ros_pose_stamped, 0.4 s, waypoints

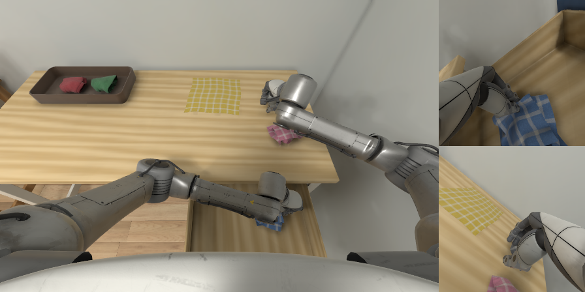R 670 -189 942, 17 1 -98, 98 7 17, 31, tips 15 27 134, 25 74 135, 7 74 136, -11 75 131. L 320 -248 718, 0 8 -100, -1 100 8, 0, tips 16 -38 136, 26 -52 135, 7 -55 137, -12 -51 132. Base. Head 0 56. Camera 126 -2 1459, 56 0 -83, 0 -100 0
right_pose: {position: {x: 0.6704, y: -0.1888, z: 0.9423}, orientation: {x: 0.679, y: 0.729, z: 0.063, w: 0.061}}
right_gripper: {position: 0.0312}
right_thumb: {thumb_x: 0.0147, thumb_y: 0.0270, thumb_z: 0.1343}
right_index: {index_x: 0.0245, index_y: 0.0743, index_z: 0.1355}
right_middle: {middle_x: 0.0065, middle_y: 0.0745, middle_z: 0.1358}
right_ring: {ring_x: -0.0112, ring_y: 0.0749, ring_z: 0.1311}
left_pose: {position: {x: 0.3198, y: -0.2479, z: 0.7177}, orientation: {x: 0.003, y: -0.999, z: -0.042, w: 0.001}}
left_gripper: {position: 0.0000}
left_thumb: {thumb_x: 0.0163, thumb_y: -0.0378, thumb_z: 0.1359}
left_index: {index_x: 0.0259, index_y: -0.0521, index_z: 0.1350}
left_middle: {middle_x: 0.0069, middle_y: -0.0548, middle_z: 0.1368}
left_ring: {ring_x: -0.0116, ring_y: -0.0513, ring_z: 0.1317}
base: {forward: 0.0000, left: 0.0000, turn_left: 0.000}
head: {pan: 0.001, tilt: 0.976}

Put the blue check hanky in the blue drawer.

right_gripper: {position: 0.0309}
right_thumb: {thumb_x: 0.0142, thumb_y: 0.0270, thumb_z: 0.1342}
right_ring: {ring_x: -0.0112, ring_y: 0.0750, ring_z: 0.1311}
left_pose: {position: {x: 0.3198, y: -0.2494, z: 0.7158}, orientation: {x: 0.003, y: -0.999, z: -0.042, w: 0.001}}
left_thumb: {thumb_x: 0.0192, thumb_y: -0.0590, thumb_z: 0.1290}
left_index: {index_x: 0.0230, index_y: -0.0439, index_z: 0.1316}
left_middle: {middle_x: 0.0065, middle_y: -0.0475, middle_z: 0.1336}
left_ring: {ring_x: -0.0116, ring_y: -0.0521, ring_z: 0.1317}
base: {forward: 0.0000, left: -0.0001, turn_left: 0.000}
